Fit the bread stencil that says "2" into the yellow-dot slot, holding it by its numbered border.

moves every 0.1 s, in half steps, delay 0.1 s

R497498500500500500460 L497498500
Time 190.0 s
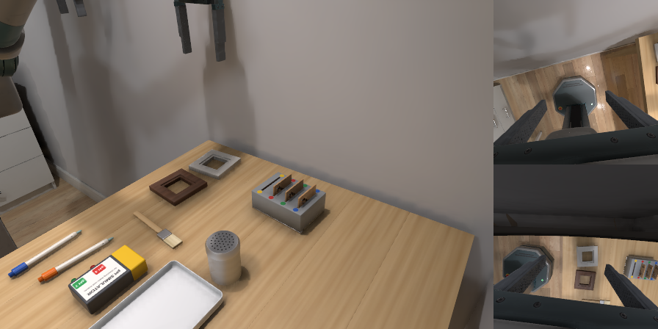C533 R465557471500600500572500430128e420485398 L360534526500600500572500430128e292454577

R502502489500504500460
R509510474500512497472
R522520452499524496500
R533532430501536494500
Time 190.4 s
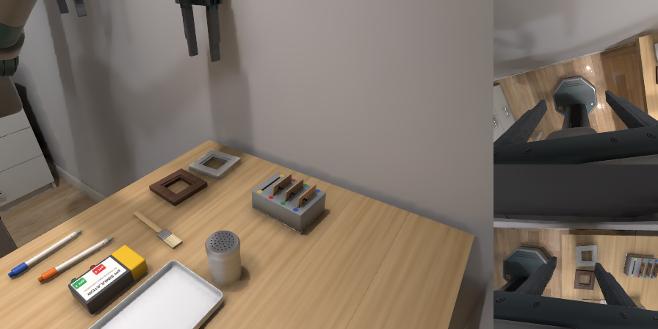C533 R466558469500600500569500428082e420486397 L360534527500600500572500430128e292454577

R542540414501544494500
R547544407501548494500
R550546405498550494500
R551546407498550494500
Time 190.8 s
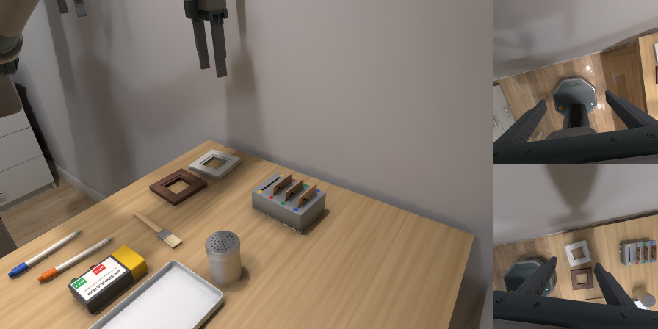C533 R474565453504600501547499412082e419494386 L360534526500600500572500430128e292454577

R554546410498550494500
R555546412500550493500
R556546410499550491500
R558546412499550491500
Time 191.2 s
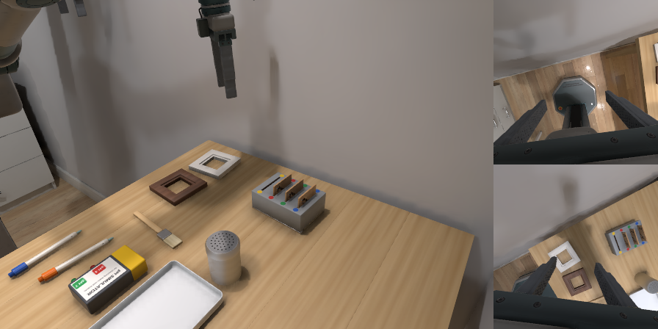C533 R482572441506600499524498403082e418500381 L360534526500600500572500430128e292454577

R559546414497550492500e502524489
R561546417498550494500e507522495
R562546419498550494500e510522500
R563546420500550493500
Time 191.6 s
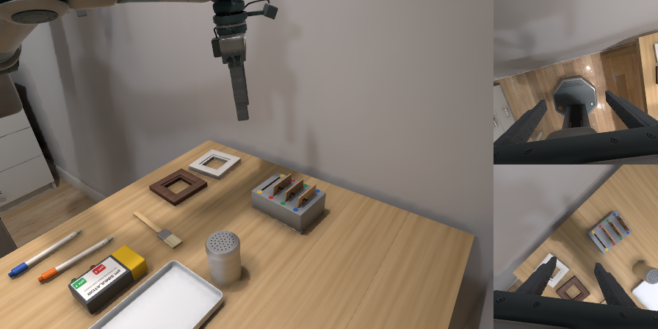C533 R492580427509600497496497400082e418505378 L360534526500600500572500430128e292454577

R563546420499550491500
R563546420499550491500
R563546420499550491500
R563544420499550491500
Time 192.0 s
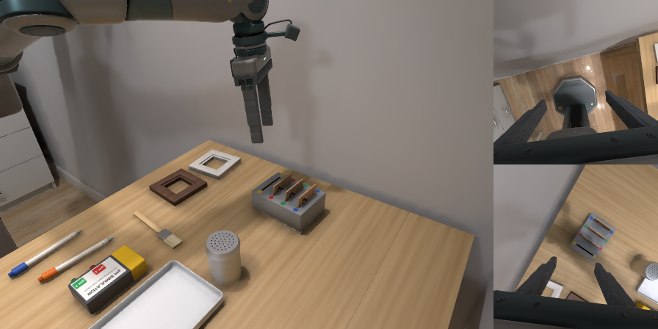C533 R504589412511599493465498406082e421511379 L360534526500600500572500430128e292454577

R563544420500550493500
R560544423500548493500
R553538433500542493500
R540530446500534493500
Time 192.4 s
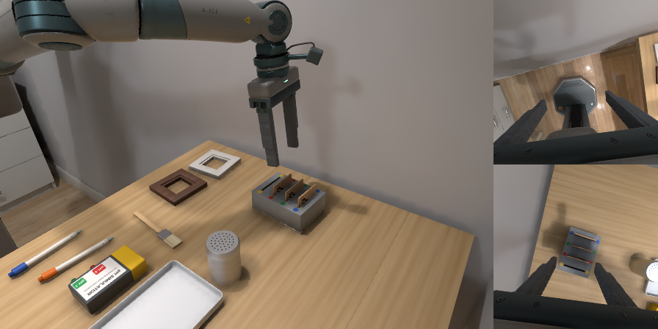C533 R515597400512599490441499419082e425517382 L360534526500600500572500430128e292454577

R527516466499522496500
R513506481
hold
R499498498499502498500
